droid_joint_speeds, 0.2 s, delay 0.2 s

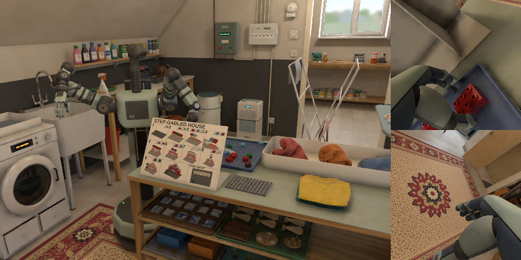R joints 170 59 50 103 83 -19 -53, 436 -356 291, 0 0 -100, 100 0 0, 81, tips 13 -10 103, 18 89 104, 3 90 105, -11 90 102. L joints 139 1 -36 121 -50 6 -41, 462 281 33, -1 0 -100, -91 42 1, 44, tips 12 -11 104, 20 -67 106, 5 -67 105, -8 -33 56. Torso joints 646. Base. Camera 2085 174 701, -94 10 -31, 11 99 -2

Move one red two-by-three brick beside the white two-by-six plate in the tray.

[0.00, 0.00, 0.00, 0.00, 0.00, 0.00, 0.00, 0.00, 0.000, 0.000, 0.000, 0.000, 0.000, 0.000, 0.000, 0.000, 0.000, 0.000, 0.000, 0.000, 0.00, 0.00, 0.00, 0.00, 0.00, 0.00, 0.00, 0.45, 0.000, 0.000, 0.000, 0.000, 0.000, 0.000, 0.000, 0.000, 0.000, 0.000, 0.000, 0.000, 0.000, 0.000, 0.000, 0.00]
